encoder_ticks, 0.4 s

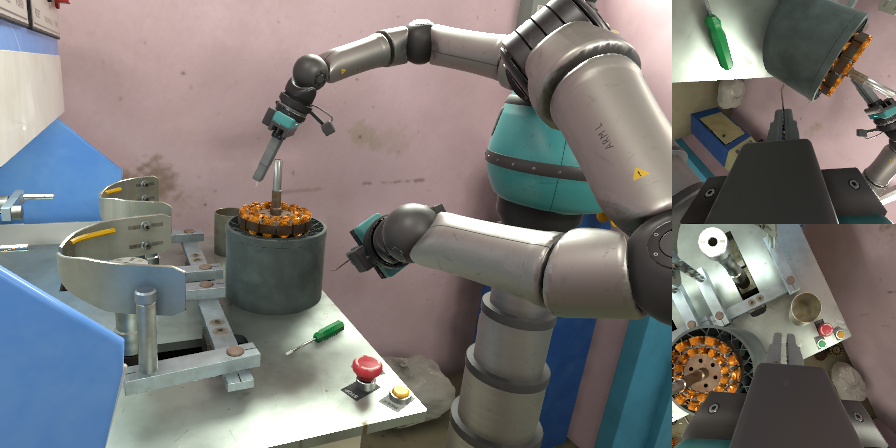R joints 102 27 -115 89 -97 53 -128, 536 -60 1017, 39 13 -91, 25 -97 -3, 7. L joints -45 48 3 137 -104 30 -105, 258 108 948, 53 -71 -46, 67 1 74, 1. Torso joints 321. Camera 30 806 1218, 34 -90 -29, -92 -38 8
3208,2357,737,3060,944,2656,592,7,1541,2593,2082,3611,865,2389,855,1,321

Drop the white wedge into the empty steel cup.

3112,2330,717,2938,781,2548,780,5,1578,2703,2148,3619,784,2553,1004,0,321
